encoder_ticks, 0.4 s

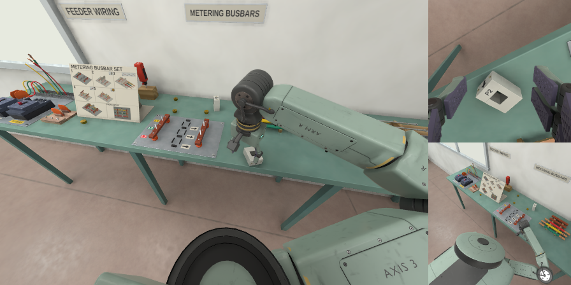R joints 70 104 -64 132 -73 99 -86, 581 -21 120, 17 -8 -98, 47 88 1, 75. Torso joints 618. Base. Head 12 45. Camera 235 17 500, 69 15 -71, 21 -98 0
2848,3234,1320,3547,1218,3175,1064,75,618,0,0,2048,2184,2559

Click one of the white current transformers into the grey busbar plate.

2963,3086,1290,3563,1071,3084,451,78,618,0,0,2048,2184,2559
